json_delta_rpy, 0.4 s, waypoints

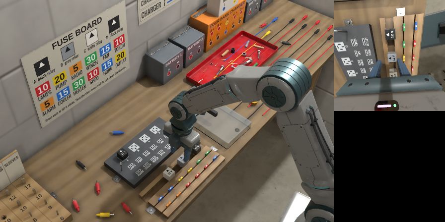R 537 -37 68, 1 0 -100, -99 14 -1, 44. Base. Camera 123 705 1150, 37 -59 -72, -84 -54 1

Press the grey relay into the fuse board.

{"arm": {"position": {"x": -8.5, "y": -4.6, "z": -4.4}, "rotation": {"roll": -0.1, "pitch": 0.3, "yaw": 0.0}}}
